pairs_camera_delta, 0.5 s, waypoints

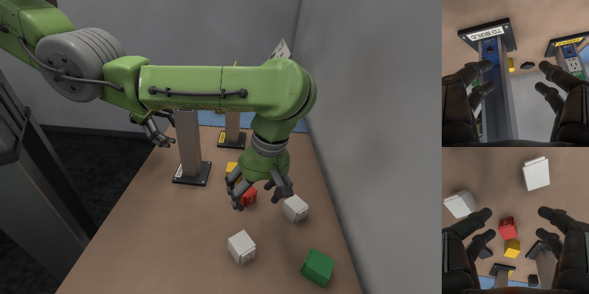R 76 108 463, -4 74 67, -96 15 -22, 64, tips 18 -40 146, 18 40 147, -18 40 147, -18 -40 146. L -150 -44 678, 72 62 31, 31 -70 65, 64, tips 18 40 147, 18 -40 147, -18 -40 147, -18 40 147. Base. Camera 492, -1 -80 -60

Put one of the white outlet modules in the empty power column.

R: position x=-28 y=+76 z=-18 rotation rx=+0.9 ry=-12.2 rz=-9.8 grip=+1 index index_x=+0 index_y=+0 index_z=+0 middle middle_x=+0 middle_y=+0 middle_z=+0 ring ring_x=+0 ring_y=-1 ring_z=+0 | L: position x=+5 y=-63 z=-48 rotation rx=+0.0 ry=+0.0 rz=+0.0 grip=+1 thumb thumb_x=+0 thumb_y=+1 thumb_z=+0 index index_x=+0 index_y=+0 index_z=+0 middle middle_x=+0 middle_y=+0 middle_z=+0 ring ring_x=+0 ring_y=+0 ring_z=+0 | base forward=+0 left=+0 turn_left=+0.0
